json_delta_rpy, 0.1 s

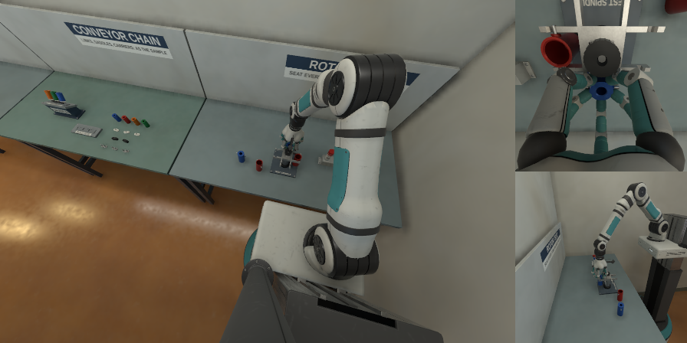R 559 158 939, 0 0 -100, 81 58 0, 32, tips 0 -25 146, 24 -8 146, 14 19 146, -14 19 146, -22 -8 145. Base. Camera 2 203 1723, 41 10 -91, 24 -97 0

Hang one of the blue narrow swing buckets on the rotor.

{"arm": {"position": {"x": 0.0, "y": 0.0, "z": 0.5}, "grip": 0.12, "thumb": {"thumb_x": 0.0, "thumb_y": -4.0, "thumb_z": 1.6}, "index": {"index_x": 5.0, "index_y": -1.5, "index_z": 2.0}, "middle": {"middle_x": 2.0, "middle_y": 4.0, "middle_z": 1.5}, "ring": {"ring_x": -2.1, "ring_y": 3.0, "ring_z": 1.5}, "little": {"little_x": -4.0, "little_y": 0.4, "little_z": 1.0}}}
